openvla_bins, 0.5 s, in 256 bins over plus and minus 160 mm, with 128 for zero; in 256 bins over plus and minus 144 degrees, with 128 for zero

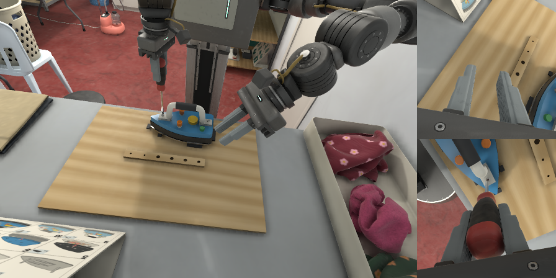R -142 -191 599, -11 65 75, -33 69 -64, 29. L 33 -11 451, -76 55 36, -26 -75 61, 26. Camera 1367, 11 -65 -75

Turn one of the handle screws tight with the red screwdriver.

127 130 129 133 98 94 1 128 128 128 128 128 128 60
